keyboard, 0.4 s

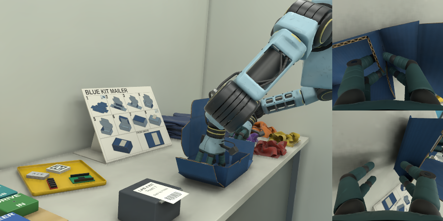R 305 342 1380, -50 68 -53, -20 -69 -69, 54, tips 19 -35 131, 19 35 132, -19 35 131, -19 -35 131. L 158 361 1057, -10 99 6, -73 -3 -69, 0, tips 19 -4 123, 19 -17 129, -19 -7 126, -19 8 127. Base. Camera 392, 1 15 99, 100 -6 0

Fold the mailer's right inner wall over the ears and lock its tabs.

R> a25 r9 s44 k8 q2 j5 L> a1 f1
